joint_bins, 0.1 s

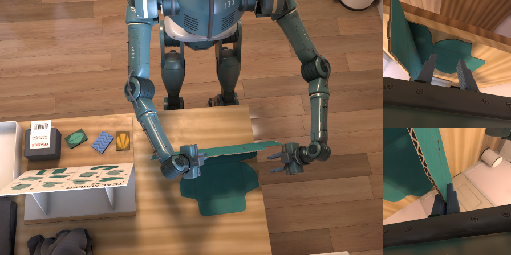R joints 67 8 -48 39 87 -102 122, 546 -49 926, -38 54 -75, -91 -5 42, 3. L joints 60 31 -55 48 95 -84 100, 578 215 862, -6 -58 -81, 100 1 -8, 40. Torso joints 412. Base. Camera 965 -155 2323, -36 5 -93, 8 100 2

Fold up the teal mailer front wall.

120 137 131 155 130 126 143 0 128 128 128 127 128 128 127 93 128 128 128 128
